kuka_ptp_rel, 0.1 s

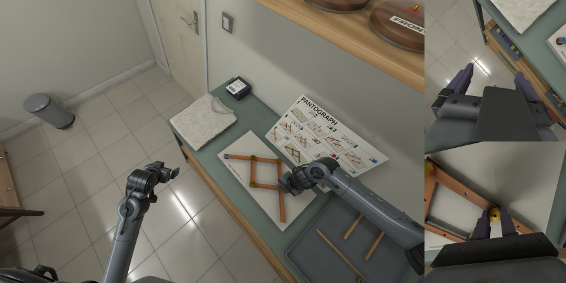R joints 56 49 -87 91 -66 -22 -16, 428 -290 58, 0 0 -100, -61 -79 -1, 25. L joints -27 -1 4 133 -5 -78 2, 369 261 157, 47 2 -88, 1 -100 -2, 94. Torso joints 568. Base. Camera 220 14 859, 42 10 -90, 23 -97 0

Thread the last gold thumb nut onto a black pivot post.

R: PTP_REL {A1 -1.19, A2 -0.41, A3 2.06, A4 -0.69, A5 -1.32, A6 -0.39, A7 11.20}
R: GRIP(0.3)
